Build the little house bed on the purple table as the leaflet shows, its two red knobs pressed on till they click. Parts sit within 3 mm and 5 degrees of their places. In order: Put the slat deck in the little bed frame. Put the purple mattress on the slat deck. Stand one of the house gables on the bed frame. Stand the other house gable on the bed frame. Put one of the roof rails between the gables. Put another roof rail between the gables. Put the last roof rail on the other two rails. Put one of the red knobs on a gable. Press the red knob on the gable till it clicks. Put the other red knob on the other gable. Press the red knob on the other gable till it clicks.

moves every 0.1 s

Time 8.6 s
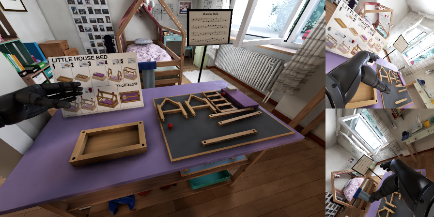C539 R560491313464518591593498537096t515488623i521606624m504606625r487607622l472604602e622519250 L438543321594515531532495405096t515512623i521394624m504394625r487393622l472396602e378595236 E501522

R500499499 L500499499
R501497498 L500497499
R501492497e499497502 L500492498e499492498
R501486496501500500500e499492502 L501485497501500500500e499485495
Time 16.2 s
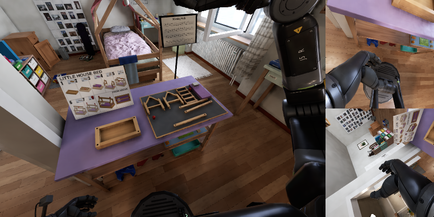C547 R515488348428431507442566548080t515499625i521594625m504594625r488595622l473593608e605565306 L425671259582556505547437438060t515491624i521416626m504416625r488415622l472413609e403595171 E492546

R518489506491494518500 L491551473492492504500
R520489508491495518500 L495551475493492503500
R521489509491495518500 L498553475493493503500
R522491509491495518500 L502553478493494503500
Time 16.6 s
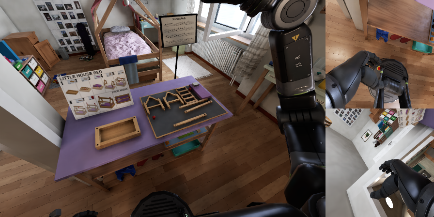C547 R523483350446416511424554535080t515499625i521594625m504594625r488595622l473593608e604571306 L423693249580560508555433450060t515491624i521416626m504416625r488415622l472413609e410600171 E492546

R523492510491495518500 L507554480492494503500
R524494512490496518500 L512553484493495502500
R526495513490497518500 L516553486493497502500
R529497514490497519500 L520551490494498502500
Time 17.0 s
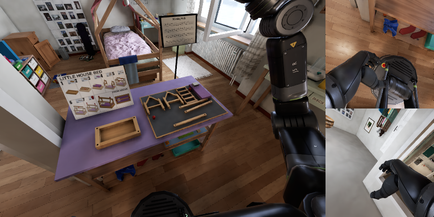C547 R534480355468408521410537524080t515499625i521594625m504594625r488595622l473593608e603577305 L427715241578563507560430461060t515491624i521416626m504416625r488415622l472413609e417611176 E492546

R530499516491497519500 L522546494495498502500
R531500517490497518500 L518535497496499502500
R531500517490497518500 L513524498
R532501516490498518500 L506512499498500501500
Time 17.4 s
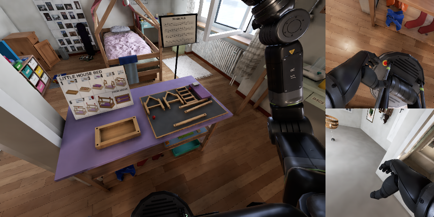C547 R547480361491406533403515517080t515499625i521594625m504594625r488595622l473593608e602582303 L434730239576564505562429465060t515491624i521416626m504416625r488415622l472413609e424619183 E492546

R529504515491498517500
R519503510494499511500
hold
R500500502
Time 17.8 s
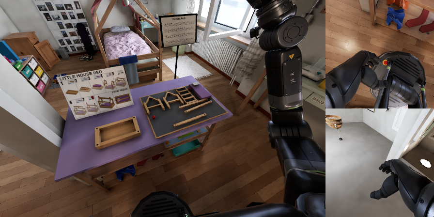C547 R556481365505409541401501514080t515499625i521594625m504594625r488595622l473593608e603584301 L435731239576565504562429466060t515491624i521416626m504416625r488415622l472413609e425619184 E492546

hold
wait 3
R498500503
hold
hold
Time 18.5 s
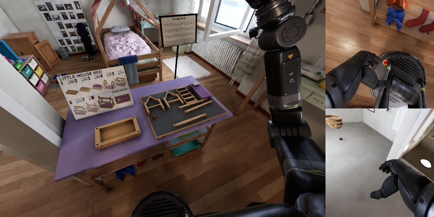C547 R556481365505409541401501514080t515499625i521594625m504594625r488595622l473593608e603585301 L435731239576565504562429466060t515491624i521416626m504416625r488415622l472413609e425619184 E492546

hold
R500499501
hold
R507502505498500504500
R520507511494500511500
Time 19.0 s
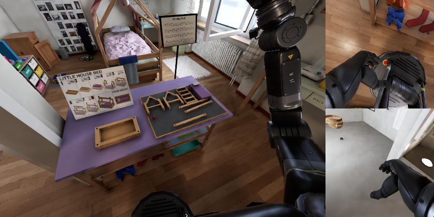C547 R558481366508410543401497514080t515499625i521594625m504594625r488595622l473593608e603585301 L435731239576565504562429466060t515491624i521416626m504416625r488415622l472413609e425619184 E492546

R530512517491499516500
R535513518490499518500
R536515519489499518500
R536516518489500518500
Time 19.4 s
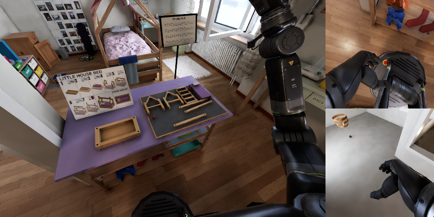C547 R573487374529422555404475515080t515499625i521594625m504594625r488595622l473593608e606587297 L435731239576565504562429466060t515491624i521416626m504416625r488415622l472413609e425619184 E492546

R535518518489500518500
R534521517489500518500
R534524516489500518500
R533527515489501518500
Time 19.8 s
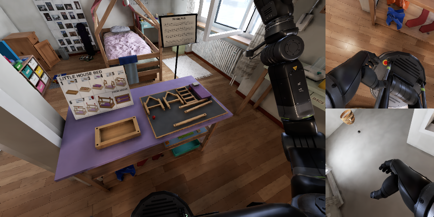C547 R588497380546441566413454520080t515499625i521594625m504594625r488595622l473593608e611587291 L435731239576565504562429466060t515491624i521416626m504416625r488415622l472413609e425619184 E492546

R533529515489501518500
R533530515489501517500
R533532514489501517500
R533533513489501518500
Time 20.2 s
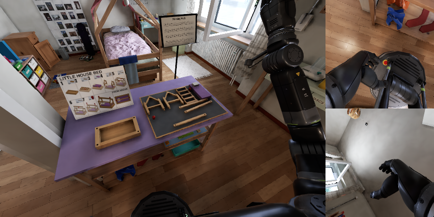C547 R603511386559464573427438529080t515499625i521594625m504594625r488595622l473593608e615588286 L435731239576565504562429466060t515491624i521416626m504416625r488415622l472413609e425619184 E492546

R530534511489502518500
R529536509489502517500
R528539507489502517500e510499485
R527541506488502517500e511499484
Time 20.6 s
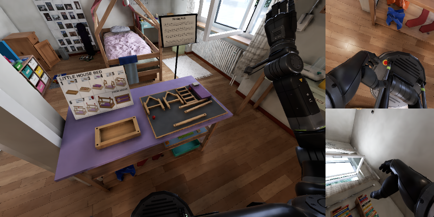C547 R615527389566491575444428541080t515499625i521594625m504594625r488595622l473593608e618589281 L435731239576565504562429466060t515491624i521416626m504416625r488415622l472413609e425619184 E492546

R526541504488502518500e509499485
R525542504488502518500e508500486
R524542502489502517500e508499486
R523544500488503517500
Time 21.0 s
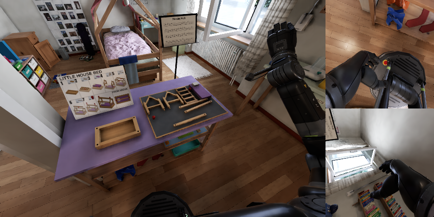C547 R626545390566519572463424553080t515499625i521594625m504594625r488595622l473593608e621589275 L435731239576565504562429466060t515491624i521416626m504416625r488415622l472413609e425619184 E492546

R521544497488503517500
R519545495488503517500
R516545493488502517500
R516546492488503517500
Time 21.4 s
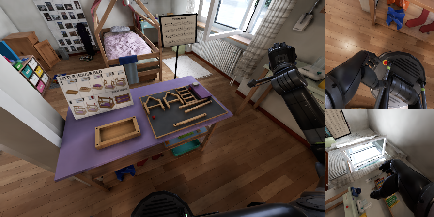C547 R634565387561546565484428567080t515499625i521594625m504594625r488595622l473593608e624589269 L435731239576565504562429466060t515491624i521416626m504416625r488415622l472413609e425619184 E492546

R515545490488503517500
R513545489488503517500
R512544487488503517500
R510543484488503517500e507494484
